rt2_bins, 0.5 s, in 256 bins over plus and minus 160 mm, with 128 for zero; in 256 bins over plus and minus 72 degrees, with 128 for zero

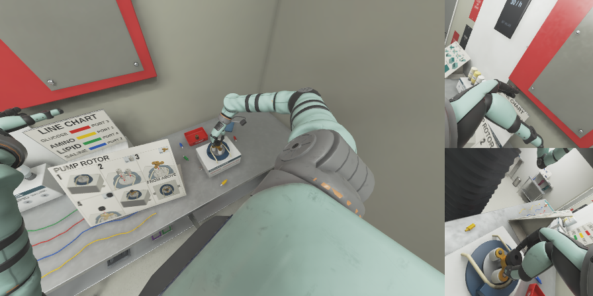R 401 -378 157, 0 0 -100, 10 99 0, 21, tips 13 16 104, 13 63 105, 5 37 62. L 507 45 522, 63 -75 -22, -76 -65 8, 81, tips 13 10 103, 18 -89 104, 3 -89 105. Base. Head -45 52. Camera 46 -56 725, 44 -44 -79, -71 -71 0

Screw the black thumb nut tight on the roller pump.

0 128 128 128 129 128 228 189 128 128 128 128 128 128 128 128 128 128 128 128 128 128 128 0 128 128 128 128 128 128 128 128 128 128 128 128 128 128
